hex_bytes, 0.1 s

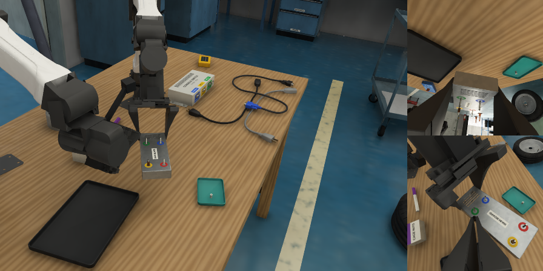R -115 456 710, 41 62 67, 87 -4 -49, 5. L -87 507 788, 10 85 -51, 98 0 18, 64. Camera 635, 5 53 85, 100 -8 0

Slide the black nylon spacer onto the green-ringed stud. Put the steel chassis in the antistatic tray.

800800800800800800FFF800800800800800800497
